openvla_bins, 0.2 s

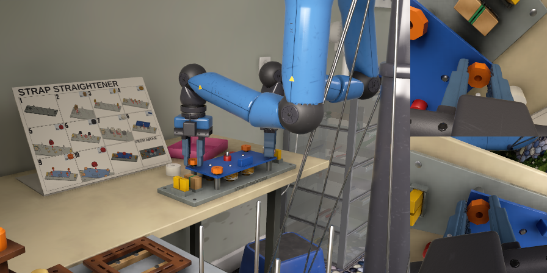R 189 43 1291, 0 97 23, -26 23 -94, 27. L -31 65 1195, 0 97 23, -97 -6 22, 27. Base. Camera 404, 0 -97 -24

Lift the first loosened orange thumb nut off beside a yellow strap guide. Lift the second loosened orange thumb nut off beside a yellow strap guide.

128 127 127 129 79 115 0 128 127 128 128 82 117 0 128 128 128
